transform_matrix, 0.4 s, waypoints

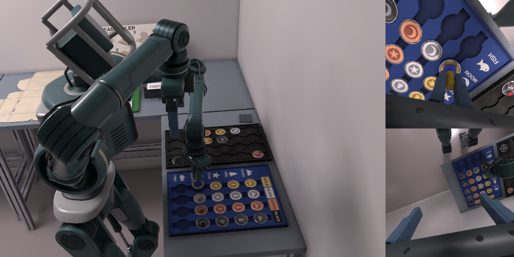R 318 -152 518, 0 0 -100, 0 100 0, 110. L 337 98 69, 2 1 -100, -65 76 0, 15. Base. Camera 436 -905 1059, -9 79 -61, 100 8 -4
right matrix: -1.000 0.000 0.000 0.318 0.000 1.000 0.000 -0.152 0.000 0.000 -1.000 0.518; gripper: 0.110
left matrix: -0.761 -0.649 0.016 0.337 -0.649 0.761 0.009 0.098 -0.018 -0.004 -1.000 0.069; gripper: 0.015
base: 0.000 0.000 0.000

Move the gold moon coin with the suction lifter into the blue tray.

right matrix: -1.000 0.000 0.000 0.318 0.000 1.000 0.000 -0.152 0.000 0.000 -1.000 0.517
left matrix: -0.761 -0.649 0.015 0.338 -0.649 0.761 0.007 0.099 -0.016 -0.004 -1.000 0.062; gripper: 0.000
